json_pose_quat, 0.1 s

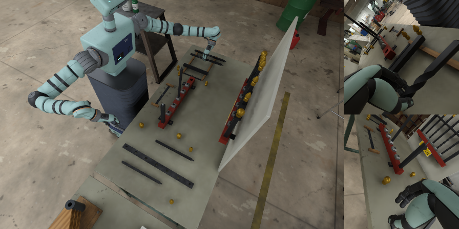R 300 -418 142, 0 -1 -100, 82 58 -1, 24, tips 13 21 105, 20 57 106, 5 58 105. L 509 462 50, 5 1 -100, 1 100 1, 10, tips 13 -26 104, 21 -49 105, 6 -50 105. Base. Camera 798 -710 1015, -23 49 -84, 88 47 4
{"right": {"position": [0.300, -0.418, 0.142], "rotation": [0.000, -0.459, -0.889, 0.004], "gripper": 0.024, "thumb": [0.013, 0.021, 0.105], "index": [0.020, 0.057, 0.106], "middle": [0.005, 0.058, 0.105]}, "left": {"position": [0.509, 0.462, 0.050], "rotation": [0.023, 0.003, 1.000, 0.006], "gripper": 0.010, "thumb": [0.013, -0.026, 0.104], "index": [0.021, -0.049, 0.105], "middle": [0.006, -0.050, 0.105]}, "base": [0.000, 0.000, 0.000]}

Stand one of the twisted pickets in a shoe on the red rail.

{"left": {"position": [0.511, 0.429, 0.083], "rotation": [0.084, 0.003, 0.996, 0.006], "gripper": 0.000, "thumb": [0.014, -0.041, 0.099], "index": [0.019, -0.041, 0.103], "middle": [0.005, -0.043, 0.102]}}
